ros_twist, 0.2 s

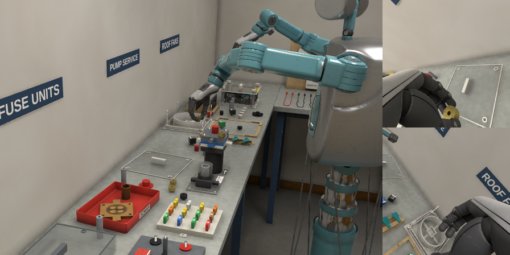R 473 -339 345, 1 0 -100, 97 26 0, 36, tips 14 21 124, 24 72 125, 6 73 125. L 572 65 183, 0 -1 -100, -67 -74 0, 16, tips 15 -31 124, 24 -63 126, 6 -62 125. Base. Camera 190 1695 699, 23 -92 -32, -97 -26 4

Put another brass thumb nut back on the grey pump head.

right_twist: {linear: {x: 0.000, y: 0.000, z: 0.000}, angular: {x: 0.00, y: 0.00, z: 0.00}}
right_gripper: {position: 0.036}
right_thumb: {thumb_x: 0.000, thumb_y: 0.000, thumb_z: 0.000}
right_index: {index_x: 0.000, index_y: 0.000, index_z: 0.000}
right_middle: {middle_x: 0.000, middle_y: 0.000, middle_z: 0.000}
left_twist: {linear: {x: -0.072, y: 0.074, z: 0.085}, angular: {x: 0.02, y: 0.02, z: 1.43}}
left_gripper: {position: 0.002}
left_thumb: {thumb_x: 0.000, thumb_y: 0.000, thumb_z: 0.000}
left_index: {index_x: 0.000, index_y: 0.000, index_z: 0.000}
left_middle: {middle_x: 0.000, middle_y: 0.000, middle_z: 0.000}
cmd_vel: {linear: {x: 0.000, y: 0.000}, angular: {z: 0.00}}
